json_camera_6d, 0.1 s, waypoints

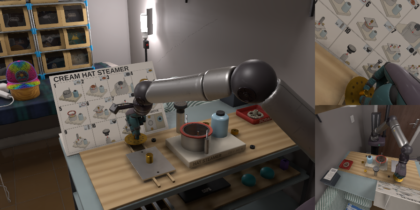R -81 109 1075, 8 89 44, -44 -37 82, 3, tips 15 33 125, 16 59 126, 6 44 67, -10 41 60, -21 40 55. Base. Camera 586, -2 -92 -40
{"arm": {"position": [-0.081, 0.109, 1.075], "rotation": [-0.896, 0.259, -0.362, -0.438, -0.366, 0.822], "gripper": 0.003, "thumb": [0.015, 0.033, 0.125], "index": [0.016, 0.059, 0.126], "middle": [0.006, 0.044, 0.067], "ring": [-0.010, 0.041, 0.060], "little": [-0.021, 0.040, 0.055]}, "base": [0.000, 0.000, 0.000]}

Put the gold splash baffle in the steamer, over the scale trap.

{"arm": {"position": [-0.045, 0.069, 1.050], "rotation": [-0.894, 0.265, -0.361, -0.440, -0.373, 0.817], "gripper": 0.001, "thumb": [0.015, 0.040, 0.123], "index": [0.016, 0.053, 0.124], "middle": [0.006, 0.044, 0.067], "ring": [-0.010, 0.041, 0.060], "little": [-0.021, 0.040, 0.055]}, "base": [0.001, 0.000, 0.000]}
